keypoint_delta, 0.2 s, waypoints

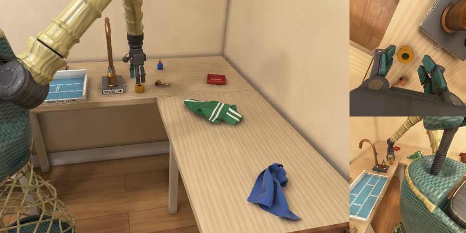R -185 661 1495, 1 100 4, -48 -3 88, 67. Base. Camera 1604, 1 52 86, 100 -3 0

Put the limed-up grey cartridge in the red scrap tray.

R488473494468505506537495517 B500500500
